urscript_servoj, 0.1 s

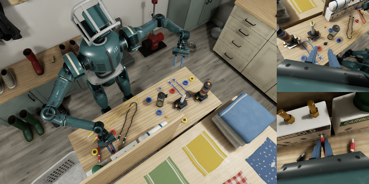R joints 64 56 -87 101 -145 52 66, 561 -279 53, 64 -1 -77, -2 -100 0, 12. L joints 113 107 -99 115 -66 73 -39, 365 415 265, 44 -47 -77, -72 -69 1, 35. Torso joints 486. Base. Camera 862 -261 1264, -42 27 -87, 57 82 -1
servoj([1.1174, 0.9798, -1.5209, 1.7683, -2.5324, 0.9144, 1.1461]) # right
rq_move(226) # right
servoj([1.9746, 1.8738, -1.7307, 2.0016, -1.1517, 1.2750, -0.6751]) # left
rq_move(174) # left
set_torso([0.486])
set_base([0.000, 0.000, 0.0000])

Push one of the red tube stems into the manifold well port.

servoj([1.1203, 0.9659, -1.5170, 1.7437, -2.5334, 0.9059, 1.1399]) # right
rq_move(255) # right
servoj([1.9742, 1.8711, -1.7315, 1.9995, -1.1516, 1.2740, -0.6747]) # left
set_base([0.000, 0.000, 0.0003])
